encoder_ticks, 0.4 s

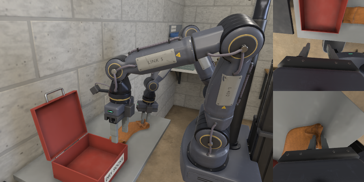R joints -35 40 -14 114 -15 30 90, 406 -45 820, 9 7 -99, -80 -60 -11, 16. L joints 0 -2 -15 106 -21 72 -10, 341 368 1002, -1 0 -100, -1 -100 0, 58. Torso joints 455. Base. Camera 82 844 1355, 37 -86 -35, -91 -40 3
1645,2501,1885,3341,1876,2392,3068,16,2052,2025,1877,3252,1808,2867,1932,58,455,0,0,2048

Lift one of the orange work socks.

1642,2532,1890,3285,1885,2467,3068,8,2052,2025,1877,3251,1808,2868,1932,58,455,0,0,2048
